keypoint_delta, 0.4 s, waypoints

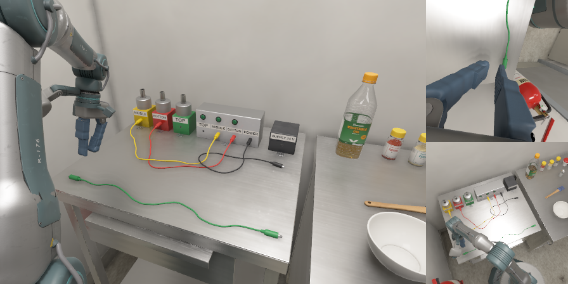R -382 408 646, -16 93 -32, -48 -36 -80, 17. Base. Camera 481, 0 50 86, 100 0 0

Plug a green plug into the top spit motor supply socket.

R482538459505498491516496487 B500500500
